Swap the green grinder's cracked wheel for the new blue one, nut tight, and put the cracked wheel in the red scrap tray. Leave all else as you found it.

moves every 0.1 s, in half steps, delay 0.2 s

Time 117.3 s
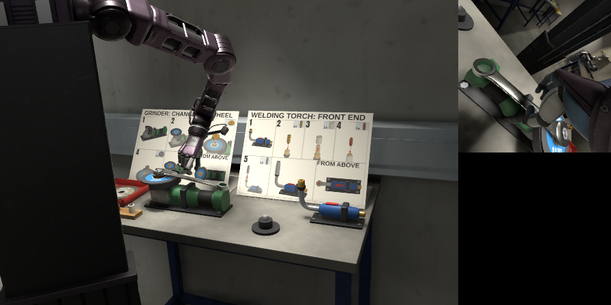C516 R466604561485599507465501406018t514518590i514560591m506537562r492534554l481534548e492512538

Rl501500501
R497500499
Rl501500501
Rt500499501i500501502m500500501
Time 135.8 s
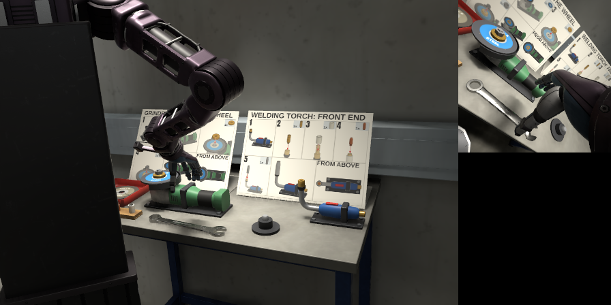C516 R461599526500600500542500591081t513489603i518589604m503589605r489590602l476587586e492523462

done
